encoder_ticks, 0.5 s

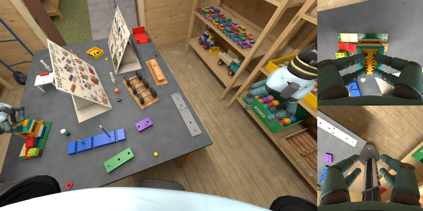R joints 108 78 -93 124 -74 101 -10, 364 -290 1127, -7 4 -100, -54 -84 0, 46, tips 19 -31 131, 19 31 131, -19 31 131, -19 -31 131. L joints 42 88 -66 64 -79 69 -13, 340 655 914, -2 -3 -100, 97 25 -2, 15, tips 18 15 107, 19 -16 108, -19 -15 109, -19 13 109. Torso joints 775. Base. Head 4 56. Camera 123 6 1463, 56 4 -83, 7 -100 0
3280,2933,988,3454,1206,3195,1936,46,19,-31,131,19,31,131,-19,31,131,-19,-31,131,2527,3053,1295,2776,1148,2837,1905,15,18,15,107,19,-16,108,-19,-15,109,-19,13,109,775,0,0,2048,2095,2686

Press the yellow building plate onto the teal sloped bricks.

3280,2935,988,3456,1206,3195,1937,46,19,-31,131,19,31,131,-19,31,131,-19,-31,130,2526,3055,1296,2775,1156,2839,1900,20,18,18,108,19,-18,107,-19,-18,108,-19,18,108,775,0,0,2048,2095,2686
